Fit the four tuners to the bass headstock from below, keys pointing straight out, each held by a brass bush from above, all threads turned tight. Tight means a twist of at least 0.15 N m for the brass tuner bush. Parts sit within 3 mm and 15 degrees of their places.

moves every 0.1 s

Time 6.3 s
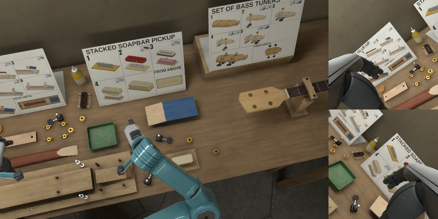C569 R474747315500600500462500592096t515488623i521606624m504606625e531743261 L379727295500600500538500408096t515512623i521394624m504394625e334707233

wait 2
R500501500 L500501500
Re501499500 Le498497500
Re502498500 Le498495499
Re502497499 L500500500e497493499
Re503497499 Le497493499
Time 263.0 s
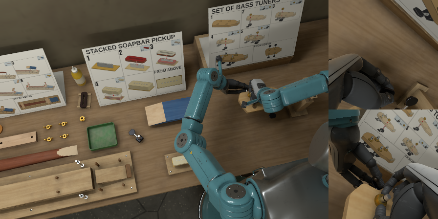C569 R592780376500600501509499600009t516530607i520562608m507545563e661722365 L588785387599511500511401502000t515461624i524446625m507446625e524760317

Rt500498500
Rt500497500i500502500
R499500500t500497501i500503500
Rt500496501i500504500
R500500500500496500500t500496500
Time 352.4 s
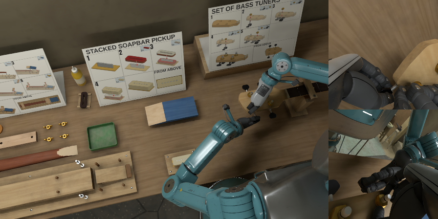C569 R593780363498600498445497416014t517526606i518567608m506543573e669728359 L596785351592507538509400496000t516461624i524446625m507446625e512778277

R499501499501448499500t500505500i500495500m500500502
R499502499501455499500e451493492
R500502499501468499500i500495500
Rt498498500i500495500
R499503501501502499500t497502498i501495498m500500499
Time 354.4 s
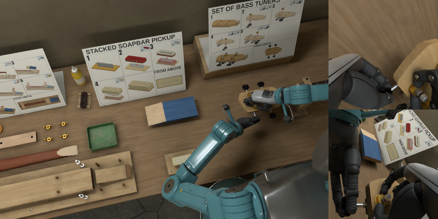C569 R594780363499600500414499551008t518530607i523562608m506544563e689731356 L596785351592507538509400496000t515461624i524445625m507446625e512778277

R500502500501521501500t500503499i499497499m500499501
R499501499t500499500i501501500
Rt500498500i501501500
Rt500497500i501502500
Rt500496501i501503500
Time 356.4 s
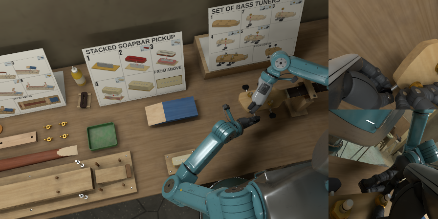C569 R593780363494599490451489413014t518527606i517567608m506544574e670733359 L596785351592507538509400496000t516461624i524445625m507446625e512778277

R499504499499460501500i501495500
R499505499500475500500t500503501i501495500
Rt499497501i500495500
Ri500499500
R501504500501501499500t500504498i501493496m500500499
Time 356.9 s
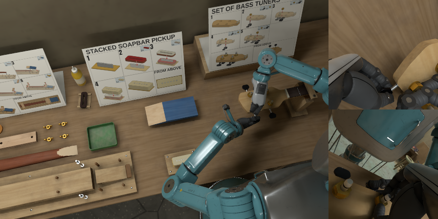C569 R593780362496599488479487403009t518529605i518562608m506544574e656732357 L596785351592507538509400496000t516461624i524445625m507446625e512778277

R501504501501505499500t501513495i503486492m500500497
R500504501500508499500t502520491i504481487
R500503501500511499500m500500497
R501504501500514499500t502521490i503478487m500500497e517501502
R501504501500515499500i504478486m500500497
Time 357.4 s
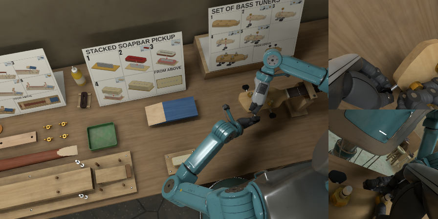C569 R593780363495599488462487408006t517532605i519562608m506544570e661733358 L596785351592507538509400496000t516461624i524445625m507446625e512778277

R500504501500515499500m500500497
R500504501500516500500
R500504501501516500500m500500497
R500504501501516499500
R500504501500516499500
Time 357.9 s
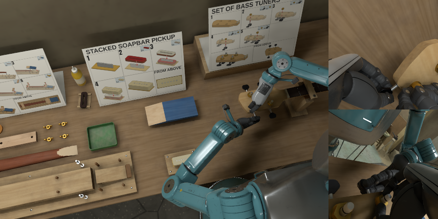C569 R593780363493599491438488422006t517532606i518562608m506544566e671734358 L596785351592507538509400496000t516461624i524445625m507446625e512778277

R500504501500516500500t504521488m500500497
R500504501500516500500
R500504501500515500500e517499499
R500504501500515500500
R500504501500516500500
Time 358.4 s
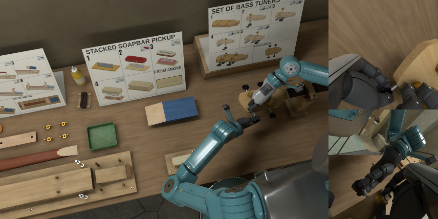C569 R593780363490599493420487442006t517532606i518562608m506544563e680734358 L596785351592507538509400496000t516461624i524445625m507446625e512778277

R500504501500516500500
R500504501500516499500
R500504501500516499500
R500504501500518500500
R500505501500519500500
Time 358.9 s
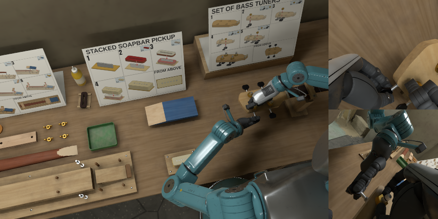C569 R593780363489599496406488468006t517532606i518562608m506544563e688733356 L596785351592507538509400496000t516461624i524445625m507446625e512778277

R500504501500521500500e513492498
R500504501500522500500
R500505501500522500500
R500505501500522500500
R500505501500522500500
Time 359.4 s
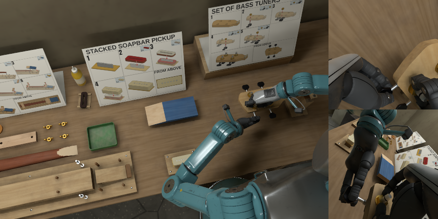C569 R594780363488599501401488505006t517532606i518562608m506544563e694729356 L596785351592507538509400496000t516461624i524445625m507446625e512778277

R500505501500523500500
R500505501500523500500
R500505501500523500500
R500505502500522501500
R500505502500522501500
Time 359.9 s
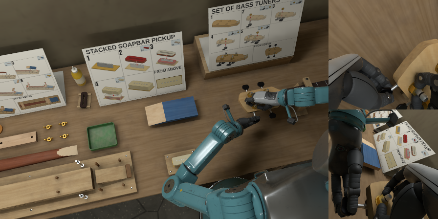C569 R594780363489599505410488541006t515532606i518562609m506544563e694732355 L596785351592507538509400496000t516461624i524445625m507446625e512778277

R500505502500521500500
R500505502500519500500t505517491i503481489m500501500
R501504503500513500500t503507497i501492496
R501503503t502500500i499500500m500499500
Rt502499500i499501500m500499500
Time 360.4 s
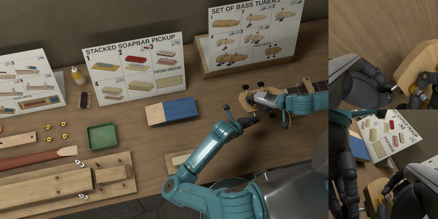C569 R594780363491599507420488559007t514532606i518563609m506544563e691736355 L596785351592507538509400496000t516461624i524445625m507446625e512778277

Rt501498500i499502500
Rt500497500i500502499
Rt500494501i500505499m500500501
Rt501493502m500500506
R500501500500499501500i499502500m500500507
